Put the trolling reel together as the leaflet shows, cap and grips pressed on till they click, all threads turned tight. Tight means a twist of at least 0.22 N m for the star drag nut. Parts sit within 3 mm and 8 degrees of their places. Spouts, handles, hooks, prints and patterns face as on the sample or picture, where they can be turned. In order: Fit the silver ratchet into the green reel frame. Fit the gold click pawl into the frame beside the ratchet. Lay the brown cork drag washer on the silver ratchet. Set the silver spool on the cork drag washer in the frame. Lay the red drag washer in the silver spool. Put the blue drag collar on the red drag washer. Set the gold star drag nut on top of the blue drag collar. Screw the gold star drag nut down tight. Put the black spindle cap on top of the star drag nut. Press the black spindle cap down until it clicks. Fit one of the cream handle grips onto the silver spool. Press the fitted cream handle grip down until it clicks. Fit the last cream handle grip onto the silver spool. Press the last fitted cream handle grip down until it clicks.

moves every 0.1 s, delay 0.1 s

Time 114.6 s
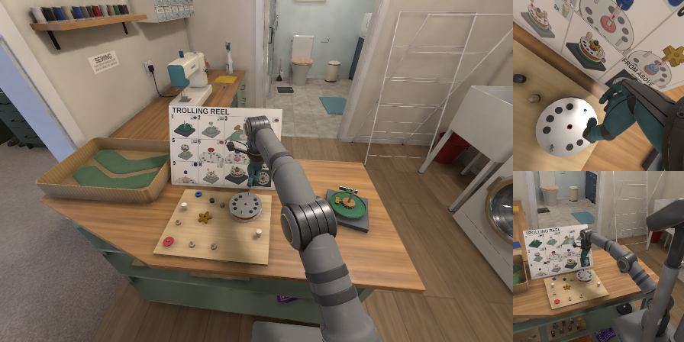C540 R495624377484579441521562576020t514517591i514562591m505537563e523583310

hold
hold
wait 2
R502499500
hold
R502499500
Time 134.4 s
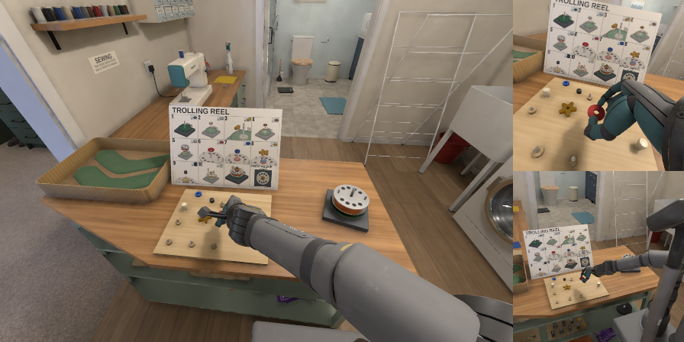C540 R474618342444581517528500596014t514520591i514556592m506538554e541549252

R559494513500516499500t500504498
R559494514500516500500t500503498i501494498
R559494514500516500500i501495498m500500501
R559494513500515500500t500502498
R559494513500515500500m500500502
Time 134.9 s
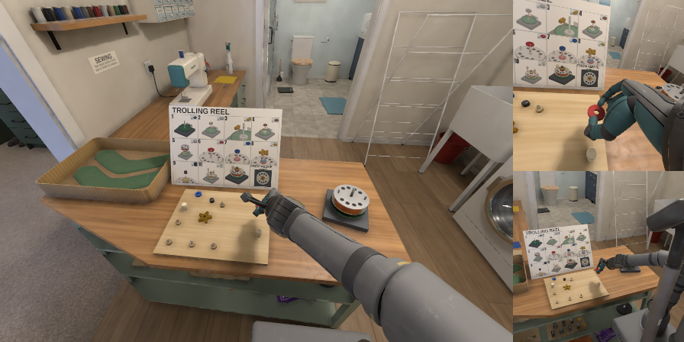C540 R501615349450582530551500586014t514520591i514556592m506537553e545550245

R559494513500515500500i501495498
R559494514500515499500m500500502e502500501
R559494514500515499500
R558494514499516500500
R559494514500516500500i501494498
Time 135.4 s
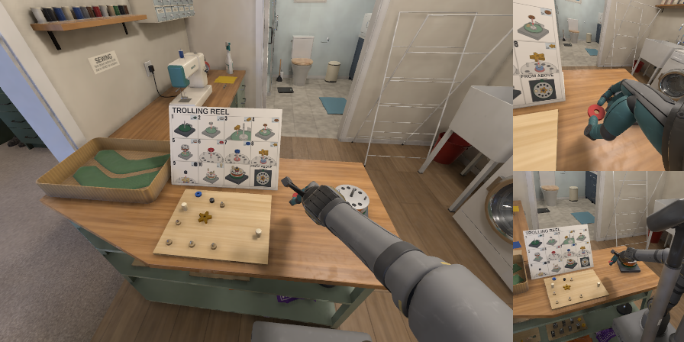C540 R532612353460582541572500570014t514520591i515557592m506537556e547551241

R558494513500516500500t500503498i501494497m500500499
R558495513500515499500t500502499m500500498
R557496513500515499500i501495498
R553500513500514500500i501494498
R547504511500512500500t500503498
